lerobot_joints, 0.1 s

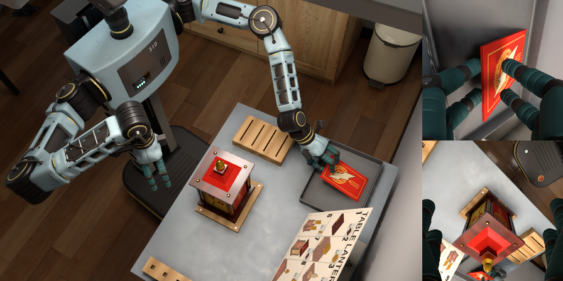R joints 113 63 -82 121 114 -108 -82, 367 -228 327, 1 1 -100, -81 59 0, 112, tips 19 -66 131, 19 66 131, -19 66 131, -19 -66 131. L joints 93 21 -124 69 -121 44 83, 691 171 63, 63 11 -77, 76 12 64, 17, tips 19 16 131, 19 -17 131, -19 -17 131, -19 16 131. Torso joints 671. Base. Camera 888 -453 1317, -39 32 -86, 77 63 -11
{"right_j1.pos": 112.6, "right_j2.pos": 63.2, "right_j3.pos": -81.6, "right_j4.pos": 120.6, "right_j5.pos": 113.9, "right_j6.pos": -107.9, "right_j7.pos": -82.0, "right_grip.pos": 100, "right_thumb_x.pos": 18.6, "right_thumb_y.pos": -66.0, "right_thumb_z.pos": 131.1, "right_index_x.pos": 18.6, "right_index_y.pos": 65.9, "right_index_z.pos": 131.3, "right_middle_x.pos": -18.6, "right_middle_y.pos": 66.0, "right_middle_z.pos": 131.1, "right_ring_x.pos": -18.6, "right_ring_y.pos": -66.5, "right_ring_z.pos": 131.1, "left_j1.pos": 93.0, "left_j2.pos": 20.8, "left_j3.pos": -124.5, "left_j4.pos": 69.0, "left_j5.pos": -121.2, "left_j6.pos": 43.9, "left_j7.pos": 82.7, "left_grip.pos": 15, "left_thumb_x.pos": 18.6, "left_thumb_y.pos": 16.3, "left_thumb_z.pos": 130.9, "left_index_x.pos": 18.6, "left_index_y.pos": -16.7, "left_index_z.pos": 131.1, "left_middle_x.pos": -18.6, "left_middle_y.pos": -16.8, "left_middle_z.pos": 130.9, "left_ring_x.pos": -18.6, "left_ring_y.pos": 16.4, "left_ring_z.pos": 130.5, "t1.pos": 671.1, "forward.pos": 0.0, "left.pos": 0.0, "turn_left.pos": 0.0}

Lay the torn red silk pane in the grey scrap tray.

{"right_j1.pos": 112.6, "right_j2.pos": 63.6, "right_j3.pos": -81.6, "right_j4.pos": 120.7, "right_j5.pos": 114.2, "right_j6.pos": -108.4, "right_j7.pos": -82.2, "right_grip.pos": 100, "right_thumb_x.pos": 18.6, "right_thumb_y.pos": -66.4, "right_thumb_z.pos": 130.7, "right_index_x.pos": 18.6, "right_index_y.pos": 65.8, "right_index_z.pos": 131.3, "right_middle_x.pos": -18.6, "right_middle_y.pos": 65.7, "right_middle_z.pos": 130.9, "right_ring_x.pos": -18.6, "right_ring_y.pos": -66.4, "right_ring_z.pos": 131.1, "left_j1.pos": 94.5, "left_j2.pos": 22.7, "left_j3.pos": -124.8, "left_j4.pos": 74.3, "left_j5.pos": -123.5, "left_j6.pos": 45.7, "left_j7.pos": 86.1, "left_grip.pos": 16, "left_thumb_x.pos": 18.5, "left_thumb_y.pos": 16.7, "left_thumb_z.pos": 131.0, "left_index_x.pos": 18.6, "left_index_y.pos": -17.6, "left_index_z.pos": 130.9, "left_middle_x.pos": -18.6, "left_middle_y.pos": -16.5, "left_middle_z.pos": 130.7, "left_ring_x.pos": -18.6, "left_ring_y.pos": 16.4, "left_ring_z.pos": 131.2, "t1.pos": 671.1, "forward.pos": -0.2, "left.pos": 0.1, "turn_left.pos": 0.0}
